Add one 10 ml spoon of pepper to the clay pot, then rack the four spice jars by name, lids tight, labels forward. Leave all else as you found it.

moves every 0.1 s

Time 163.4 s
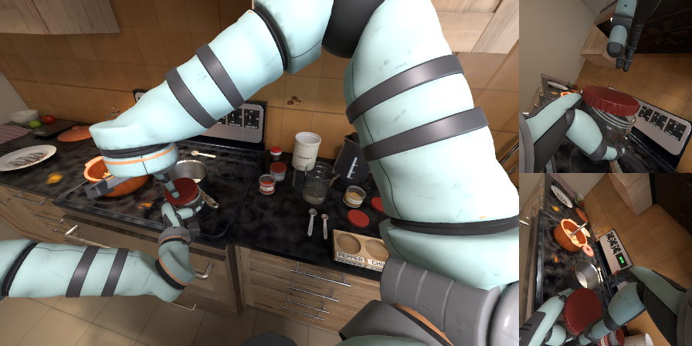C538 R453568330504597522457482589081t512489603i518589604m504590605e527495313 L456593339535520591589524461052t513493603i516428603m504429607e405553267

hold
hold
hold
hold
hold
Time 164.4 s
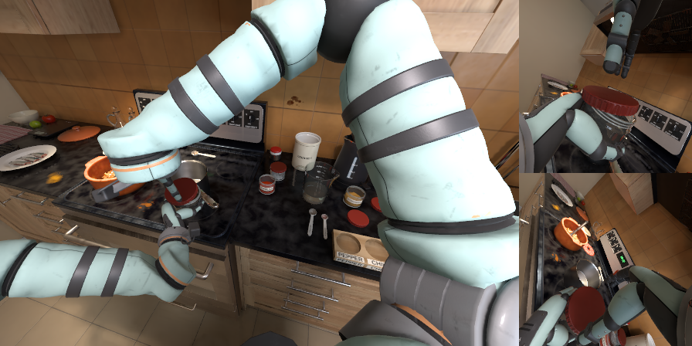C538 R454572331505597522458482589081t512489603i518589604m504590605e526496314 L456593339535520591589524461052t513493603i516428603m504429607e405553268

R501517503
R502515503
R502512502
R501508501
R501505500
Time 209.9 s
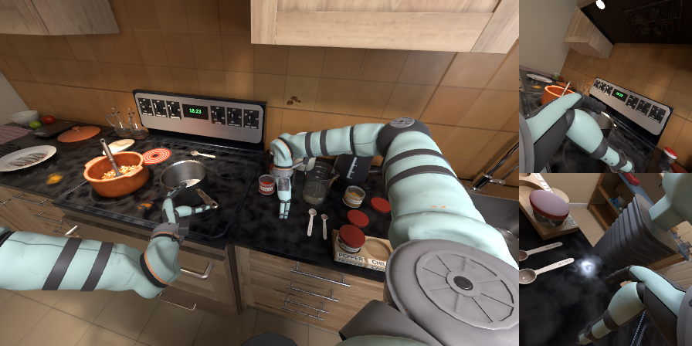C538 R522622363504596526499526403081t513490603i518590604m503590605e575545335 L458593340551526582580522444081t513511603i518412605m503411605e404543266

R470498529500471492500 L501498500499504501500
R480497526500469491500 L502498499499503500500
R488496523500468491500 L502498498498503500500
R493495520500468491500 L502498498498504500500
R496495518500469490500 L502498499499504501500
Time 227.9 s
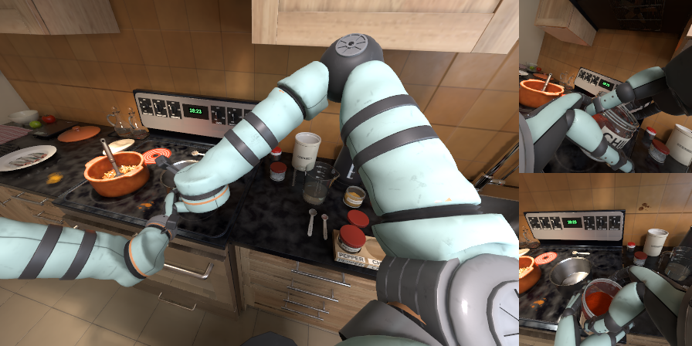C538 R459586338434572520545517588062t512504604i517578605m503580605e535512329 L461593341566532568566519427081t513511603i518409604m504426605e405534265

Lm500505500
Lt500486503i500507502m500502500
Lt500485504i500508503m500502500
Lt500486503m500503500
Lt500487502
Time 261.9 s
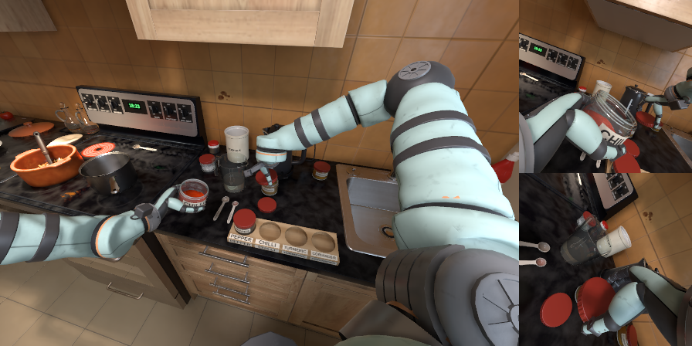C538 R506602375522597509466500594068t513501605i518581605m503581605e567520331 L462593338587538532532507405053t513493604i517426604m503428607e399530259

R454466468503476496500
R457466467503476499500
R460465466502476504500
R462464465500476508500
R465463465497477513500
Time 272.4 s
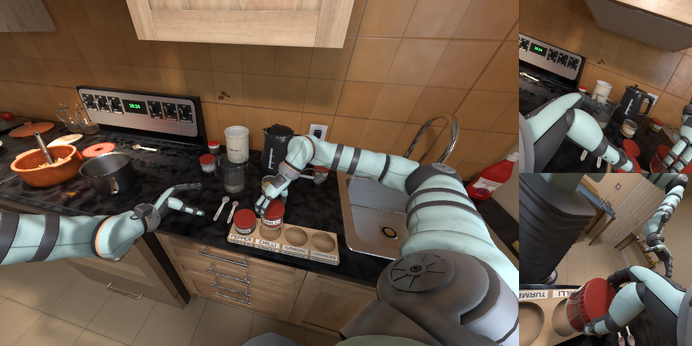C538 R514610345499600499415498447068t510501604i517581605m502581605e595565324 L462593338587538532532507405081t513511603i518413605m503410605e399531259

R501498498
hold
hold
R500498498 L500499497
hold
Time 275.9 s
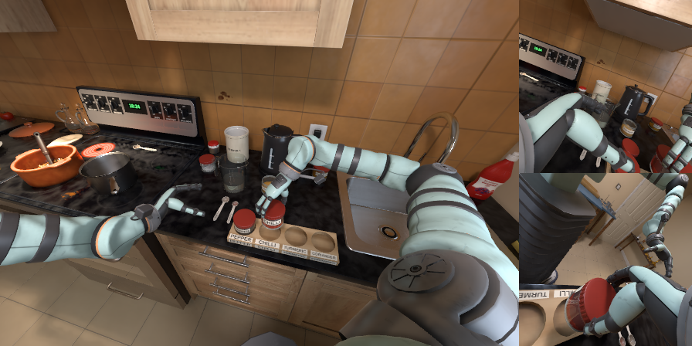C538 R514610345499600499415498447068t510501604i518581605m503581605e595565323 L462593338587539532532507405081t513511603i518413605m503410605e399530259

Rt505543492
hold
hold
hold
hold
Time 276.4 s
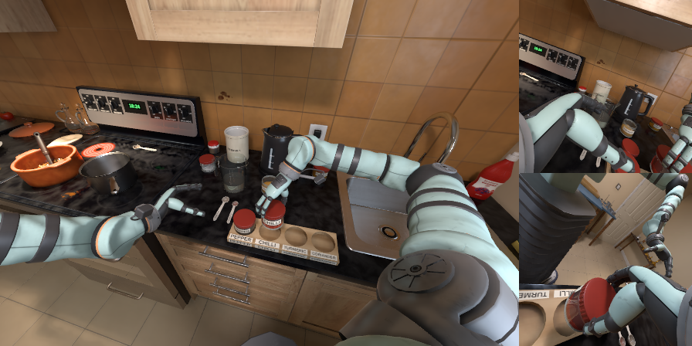C538 R514610345499600499415498447068t511501604i518581605m503581605e595565323 L462593338587539532532507405081t513511603i518413605m503410605e399530259

hold
hold
Rt506543492i498464496
hold
R499500498501501501500
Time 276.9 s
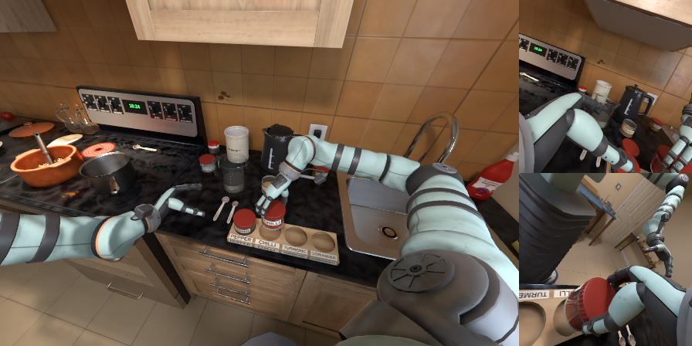C538 R514610345498600499415498447068t513500605i518581605m503581605e595565323 L462593338587539532532507405081t513511603i518413605m503410605e399530259

R499507498502503502500
R499513498503504502500
R499518498504504502500
R499521498504504502500
R499521498
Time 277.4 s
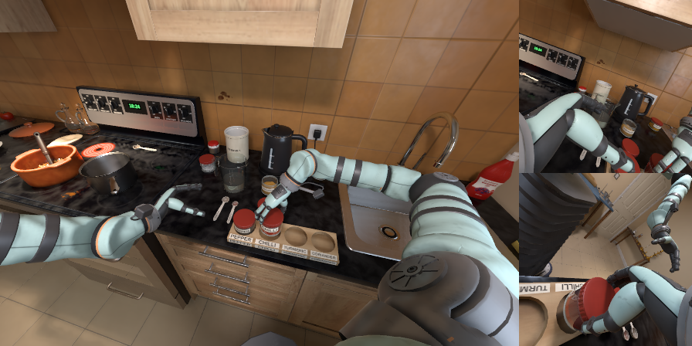C538 R513621345495600505412498453068t514500605i518581605m503581605e597569321 L462593338587539532532507405081t513511603i518413605m503410605e399530259

R499519498
R499516499t502544492i498464496
R500512498
R500507498
R500504499
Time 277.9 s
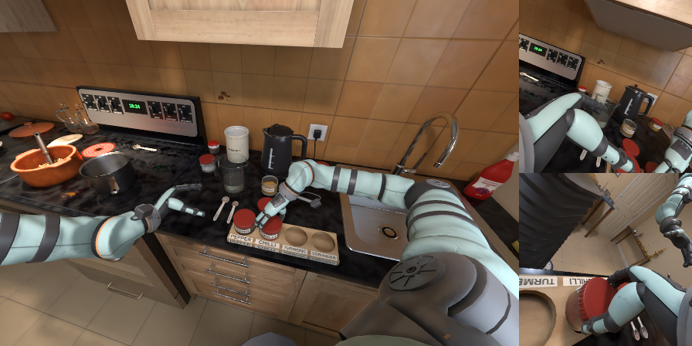C538 R513629345495600505412498453068t513500605i517581605m502581605e596573320 L462593338587539532532507405081t513511603i518413605m503410605e399530259

R500503499
R499502498
hold
hold
hold
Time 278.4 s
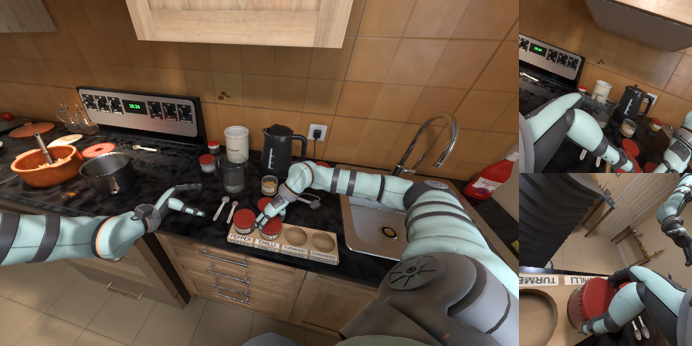C538 R513630345495600505412497453068t513500605i517581605m502581605e596574320 L462593338587539532532507405081t513511603i518413605m503410605e399531259

Rt501544492m503487499
hold
hold
hold
R500500499
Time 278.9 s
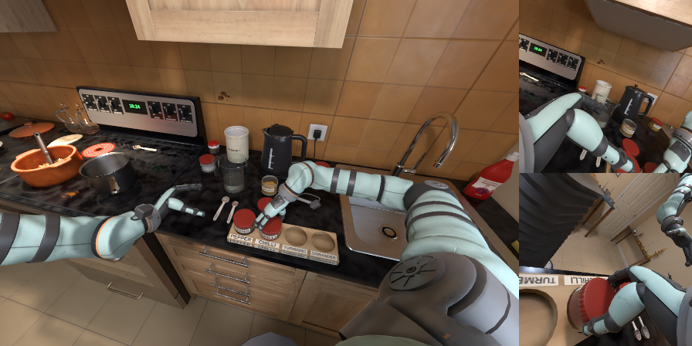C538 R513630345494600505412497453068t512500604i517581605m502581605e596574320 L462593338587539532532507405081t513511603i518413605m503410605e399531259

hold
hold
hold
hold
hold
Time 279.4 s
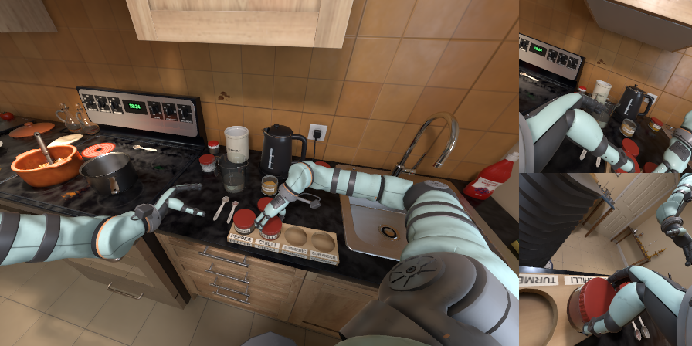C538 R513630346494600505412497453068t512501604i517581605m502581605e596574320 L462593338587539532532507405081t513511603i518413605m503410605e399531259

hold
hold
hold
hold
hold
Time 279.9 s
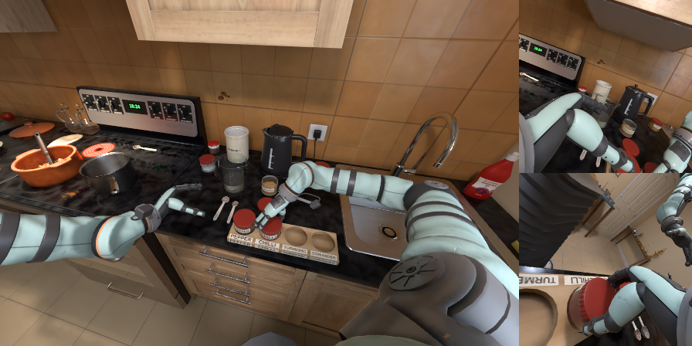C538 R513630346494600505412497453068t512501604i517581605m502581605e596574320 L462593338587539532532507405081t513511603i518413605m503410605e399531259

hold
hold
hold
hold
hold
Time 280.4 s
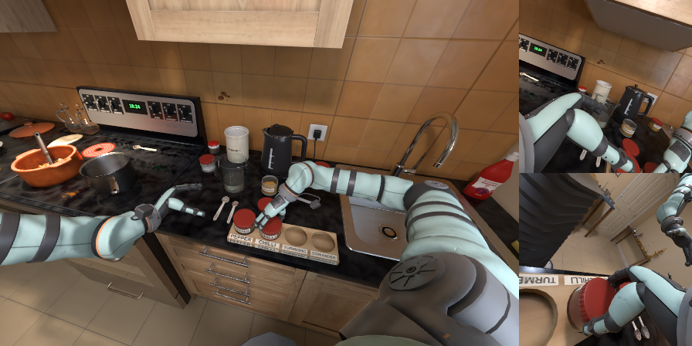C538 R513630346494600505412497453068t512501604i517581605m502581605e596574320 L462593338587539532532507405081t513511603i518413605m503410605e399531259

hold
hold
hold
hold
hold
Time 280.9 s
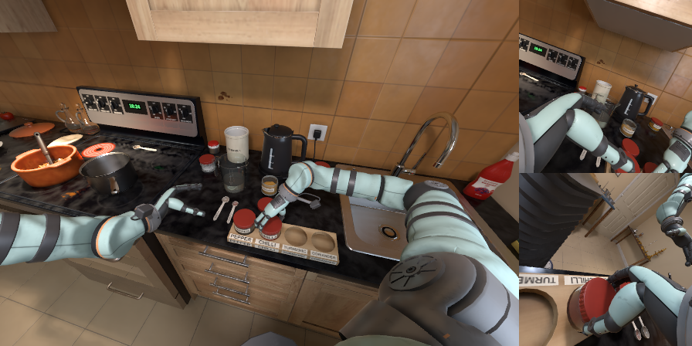C538 R513630346494600505412497453068t512501604i517581605m502581605e596574320 L462593338587539532532507405081t513511603i518413605m503410605e399531259

hold
hold
hold
hold
hold
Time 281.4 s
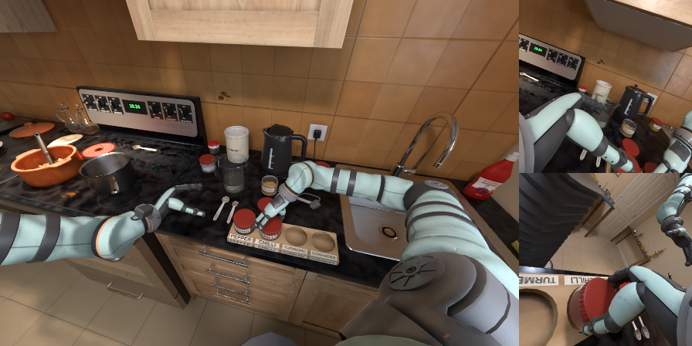C538 R513630346494600505412497453068t512501604i517581605m502581605e596574320 L462593338587539532532507405081t513511603i518413605m503410605e399531259

hold
hold
hold
Rt504543492
hold
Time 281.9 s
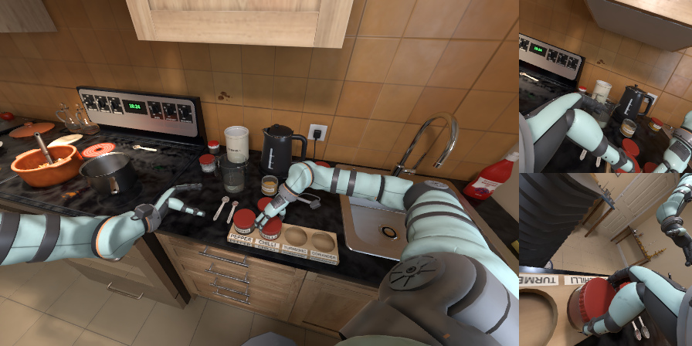C538 R513630346494600505412497453068t512500604i517581605m502581605e596574320 L462593338587539532532507405081t513511603i518413605m503410605e399531259

hold
hold
hold
hold
hold
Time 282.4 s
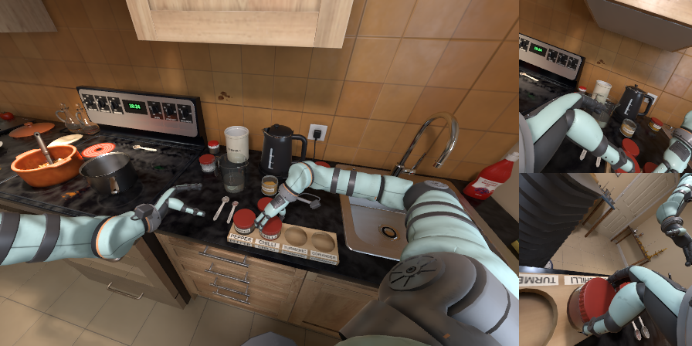C538 R513630346494600505412497453068t512500604i517581605m502581605e596574320 L462593338587539532532507405081t513511603i518413605m503410605e399531259

hold
hold
hold
hold
hold
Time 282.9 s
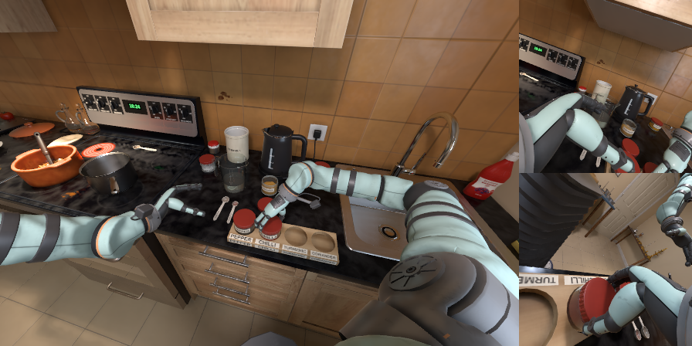C538 R513630346494600505412497453068t512500604i517581605m502581605e596574320 L462593338587539532532507405081t513511603i518413605m503410605e399531259

hold
hold
hold
hold
hold
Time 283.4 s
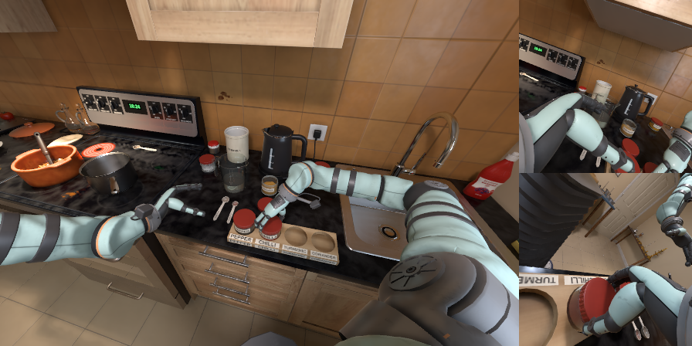C538 R513630346494600505412497453068t512500604i517581605m502581605e596574320 L462593338587539532532507405081t513511603i518413605m503410605e399531259

hold
hold
hold
hold
hold
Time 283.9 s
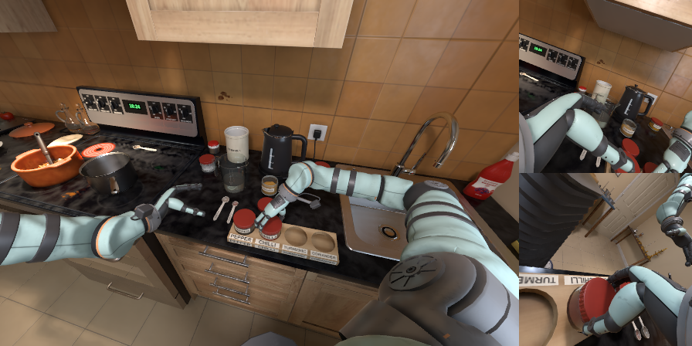C538 R513630346494600505412497453068t512500604i517581605m502581605e596574320 L462593338587539532532507405081t513511603i518413605m503410605e399531259

hold
hold
hold
hold
hold
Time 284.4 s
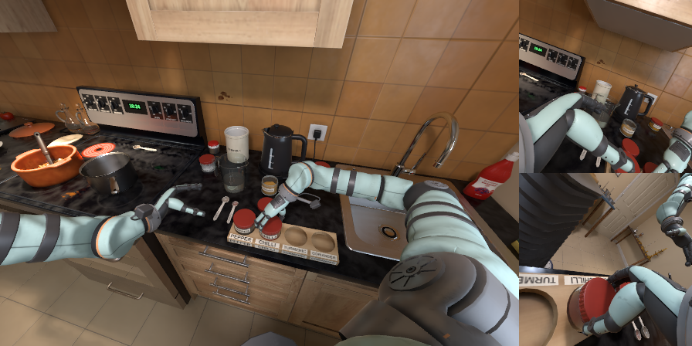C538 R513630346494600505412497453068t512500604i517581605m502581605e596574320 L462593338587539532532507405081t513511603i518413605m503410605e399531259

hold
hold
hold
hold
hold
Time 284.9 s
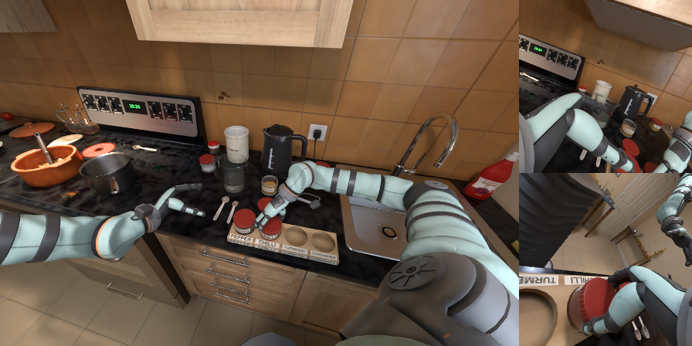C538 R513630346494600505412497453068t512500604i517581605m502581605e596574320 L462593338587539532532507405081t513511603i518413605m503410605e399531259

hold
hold
hold
hold
Rt503531497i499474499m502491499
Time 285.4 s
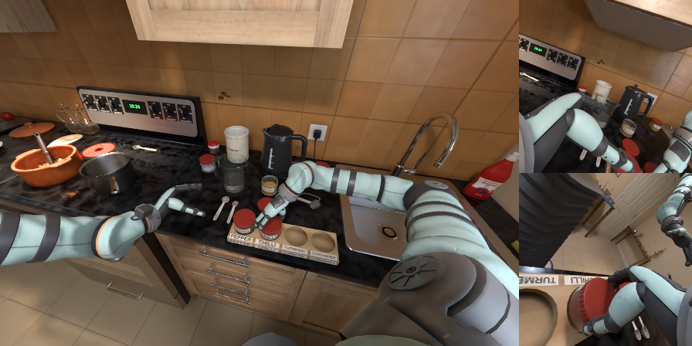C538 R513630346494600505412497453068t512500604i517581605m502581605e596574320 L462593338587539532532507405081t513511603i518413605m503410605e399531259

Rt501509501i499492501m501497500
Rt500499500i500501500m500501500
Rt500499500m500501500 L500498499
Rt500499500i499502500m500502500
Rt500499500i499502500m500502500
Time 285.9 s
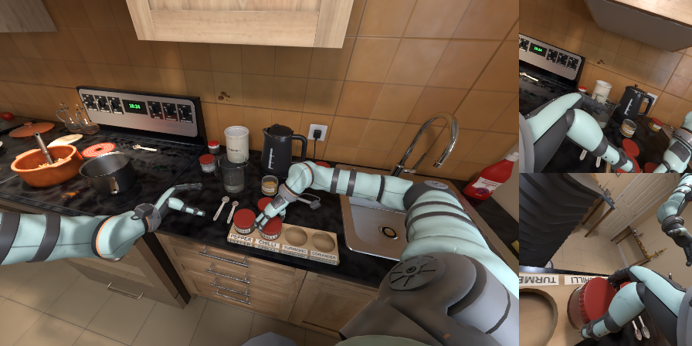C538 R513630346495600505412497453074t512497604i517584605m502583605e596574320 L462593338587539532532507405081t513511603i518413605m503410605e399530259

Rt500495500i500505500m501506500
Rt501492499i501506499m501506500
Ri501504499
Ri501500500
hold
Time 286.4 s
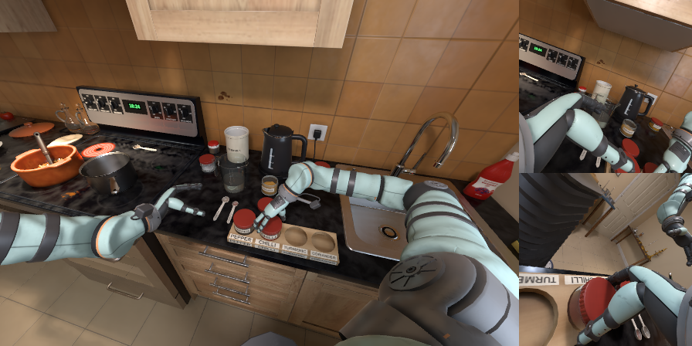C538 R513630345495600505412498453081t513490603i518588605m503589605e596574320 L462593338587539532532507405081t513511603i518413605m503410605e399530259

hold
R500497499i500502499
R500491498e500501500
R499483499
R496473501500497500500
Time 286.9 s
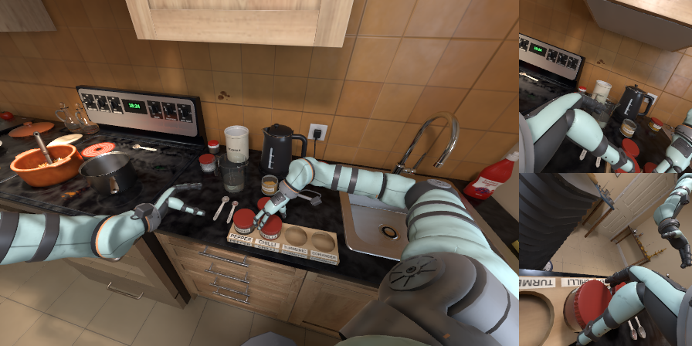C538 R513625346495600505412498453081t513489603i518586605m503589605e596573320 L462593338587539532532507405081t513511603i518413605m503410605e399530259

R491466506500493499500i500503499
R481469516498484496500
R473473522497476494500
R479478517498471493500
R490483508499469492500
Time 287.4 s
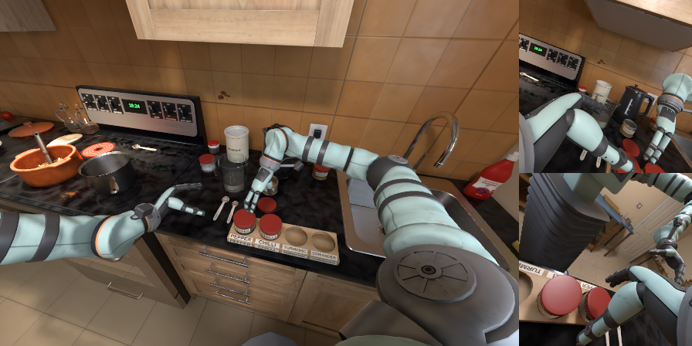C538 R504611354503600501438502422081t513489603i518589604m503589605e578566333 L462593338587538532532507405081t513511603i518413605m503410605e399530259

R500485501500469491500
R507485497501469492500
R510487494502469492500
R511488493503469492500
R511489492504469492500
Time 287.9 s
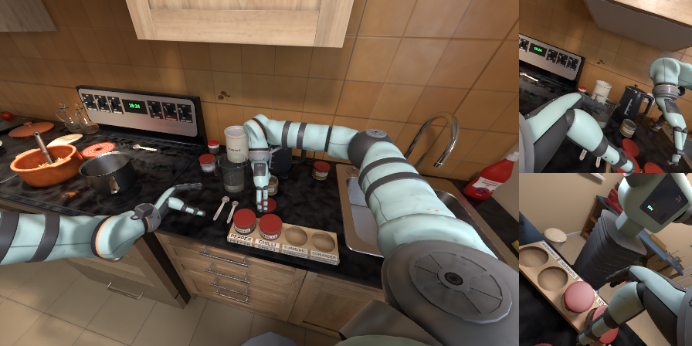C538 R508604353515598510494511401081t513489603i518589604m503589605e564553339 L462593338587539532532507405081t513511603i518413605m503410605e399530259

R512489492504469492500
R514489491505469493500
R516489489506469494500
R518489489506469495500
R518489490506468496500
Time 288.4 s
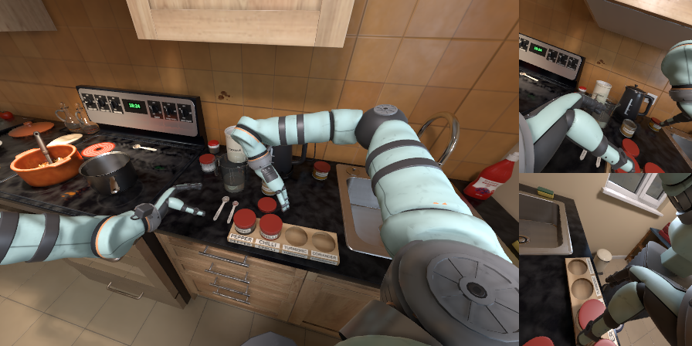C538 R517599349514594530552519417081t513489603i518589604m503589605e564540338 L462593338587538532532507405081t513511603i518413605m503410605e399530259

R518490492507468496500
R519491494507469497500
R520492496506469498500
R521492500506469499500
R523493504505469500500
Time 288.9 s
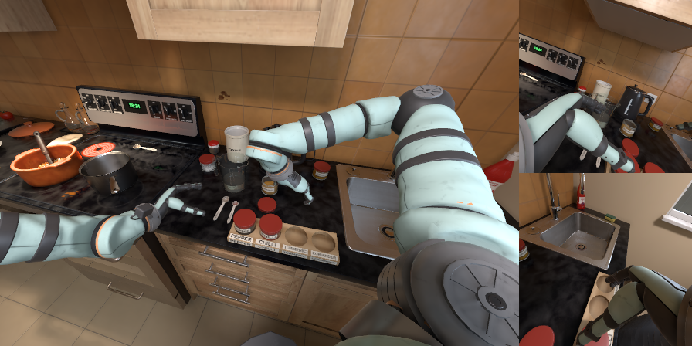C538 R528595349493589545591524465081t513489603i518589604m503589605e574530332 L462593338587538532532507405081t513511603i518413605m503410605e399530259

R525495508504469500500
R527496514502469500500
R529498521501469500500
R530502532499470498500
R532506542497472496500
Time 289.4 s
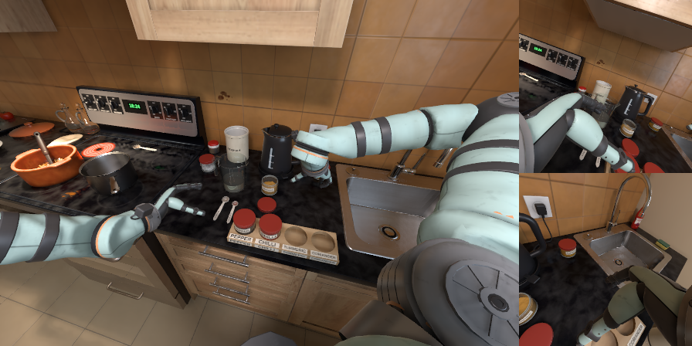C538 R542595362470589534595524522081t513489603i518589604m503589605e596528318 L462593338587539532532507405081t513511603i518413605m503410605e399530259

R531509549496477494500 L499499499
R529510551496481493500
R527510552496483492500
R527511552496483492500
R527511551497483492500
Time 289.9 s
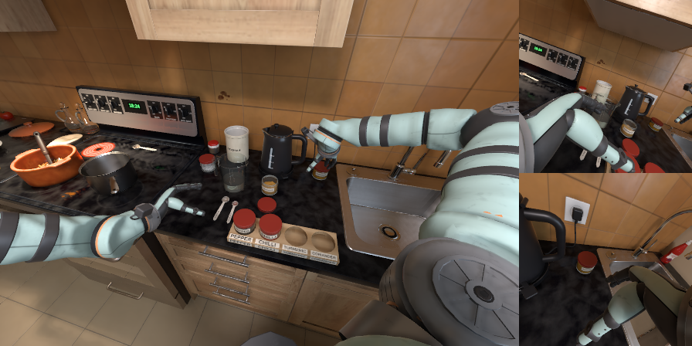C538 R558602390474595514583515554081t513489603i518589604m503590605e598531317 L462593338587539532532507405081t513511603i518413605m503410605e399530259

R528510551498483492500
R527510551499484491500
R526511551500484491500
R526511551500483491500
R525511549501484491500
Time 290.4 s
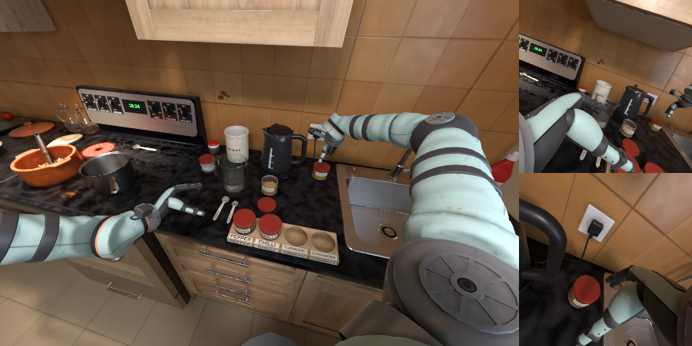C538 R574609418488599504562505578081t513489603i518589604m503590605e587540328 L462593338586539532532507406081t513511603i518413605m503410605e399530259

R520508539501487493500
R513505527502491496500
R506502512502496498500
R501500502
hold
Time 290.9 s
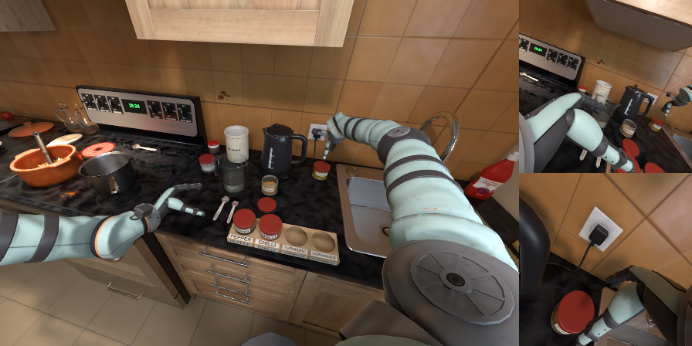C538 R579612428493600504553500585081t513489603i518589604m503590605e577549334 L462593338587539532532507405081t513511603i518413605m503410605e399530259

hold
hold
hold
R498498498
R497498498
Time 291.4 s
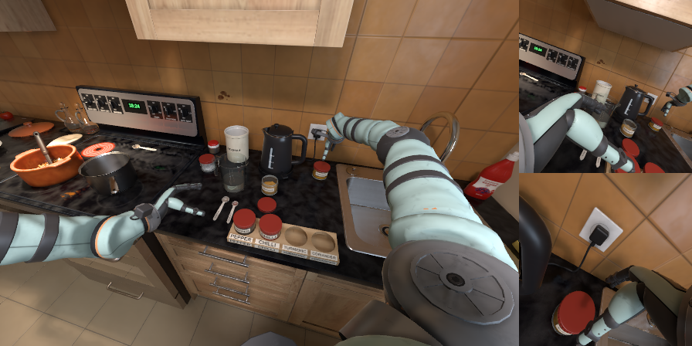C538 R579612429493600504553500585081t513489603i518589604m503590605e577549334 L462593338587539532532507405081t513511603i518413605m503410605e399530259

hold
hold
hold
hold
hold
